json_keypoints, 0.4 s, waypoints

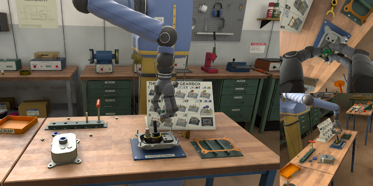R 766 -102 152, 1 1 -100, 88 48 2, 14, tips 0 -20 158, 15 17 160, -15 16 160. Base. Camera 1659 -271 552, -95 6 -31, 6 100 2
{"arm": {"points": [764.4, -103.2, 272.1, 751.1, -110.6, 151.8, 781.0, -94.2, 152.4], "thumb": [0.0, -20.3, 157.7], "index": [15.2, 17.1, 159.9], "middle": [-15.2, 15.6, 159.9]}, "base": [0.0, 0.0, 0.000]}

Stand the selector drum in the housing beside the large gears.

{"arm": {"points": [769.5, -89.8, 220.8, 762.6, -93.2, 100.6, 780.6, -83.4, 101.0], "thumb": [0.0, -10.4, 152.9], "index": [15.2, 7.1, 154.9], "middle": [-15.2, 6.9, 155.8]}, "base": [0.0, 0.1, 0.000]}
